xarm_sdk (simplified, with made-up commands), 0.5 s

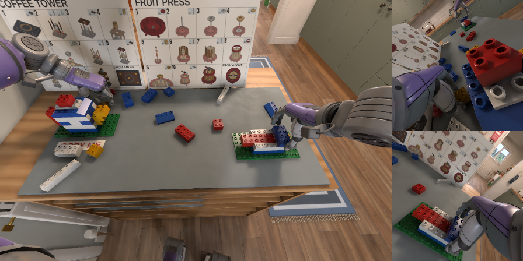R 457 -155 74, 0 0 -100, 95 30 0, 74, tips 15 2 124, 23 91 125, 6 91 126, -10 40 66. L 462 456 28, 0 0 -100, -44 90 0, 15, tips 15 -25 124, 15 -66 125, 7 -44 68, -10 -40 61. Base. Head 15 55. Camera 159 19 435, 55 15 -82, 26 -96 0
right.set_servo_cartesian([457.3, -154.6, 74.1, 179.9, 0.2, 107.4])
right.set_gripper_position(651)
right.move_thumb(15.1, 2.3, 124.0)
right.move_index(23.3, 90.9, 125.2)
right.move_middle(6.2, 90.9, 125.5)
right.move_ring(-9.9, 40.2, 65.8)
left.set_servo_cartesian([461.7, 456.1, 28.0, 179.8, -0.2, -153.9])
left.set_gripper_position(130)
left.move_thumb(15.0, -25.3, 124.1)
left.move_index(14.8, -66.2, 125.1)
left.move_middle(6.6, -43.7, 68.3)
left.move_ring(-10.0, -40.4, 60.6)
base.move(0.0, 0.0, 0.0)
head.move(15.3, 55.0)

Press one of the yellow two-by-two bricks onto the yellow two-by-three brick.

right.set_servo_cartesian([455.8, -196.6, 127.9, 179.7, 0.3, 109.6])
right.set_gripper_position(390)
right.move_thumb(15.2, 16.6, 124.1)
right.move_index(23.3, 78.4, 125.3)
right.move_middle(6.2, 79.0, 125.1)
right.move_ring(-10.0, 40.2, 66.0)
left.set_servo_cartesian([462.3, 394.9, 58.1, 180.2, -0.2, -145.8])
left.set_gripper_position(3)
left.move_thumb(16.3, -44.0, 118.7)
left.move_index(17.1, -49.4, 119.9)
left.move_middle(6.7, -43.7, 63.4)
left.move_ring(-10.0, -41.4, 57.1)
base.move(0.1, -0.1, 0.0)
